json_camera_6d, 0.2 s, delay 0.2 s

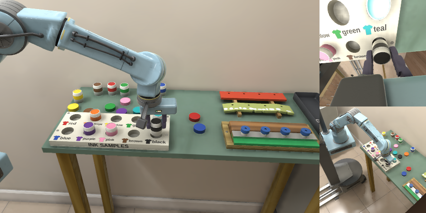R -29 55 758, 1 79 62, 100 -2 2, 35. Base. Camera 535, 0 -83 -56
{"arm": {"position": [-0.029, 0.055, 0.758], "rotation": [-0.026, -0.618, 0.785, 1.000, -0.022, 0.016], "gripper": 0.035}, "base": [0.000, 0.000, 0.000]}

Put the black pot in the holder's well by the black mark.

{"arm": {"position": [-0.029, 0.073, 0.772], "rotation": [-0.026, -0.619, 0.785, 1.000, -0.021, 0.016], "gripper": 0.033}, "base": [0.000, 0.000, 0.000]}
